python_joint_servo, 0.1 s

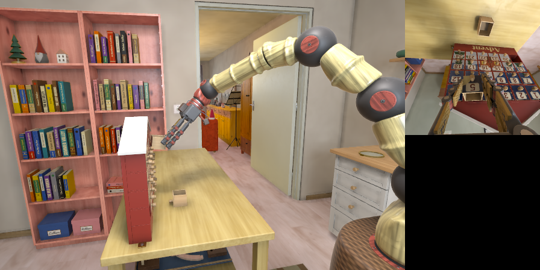R joints 53 26 11 73 47 55 -84, 629 -507 258, 68 11 -73, -15 99 1, 49. Torso joints 62. Base. Camera 650 369 448, -19 -96 -19, -98 20 -2
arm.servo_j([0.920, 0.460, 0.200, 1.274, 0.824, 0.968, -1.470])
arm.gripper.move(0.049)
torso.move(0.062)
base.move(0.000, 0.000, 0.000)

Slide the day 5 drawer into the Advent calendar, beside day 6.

arm.servo_j([0.918, 0.470, 0.200, 1.265, 0.827, 0.966, -1.472])
arm.gripper.move(0.043)
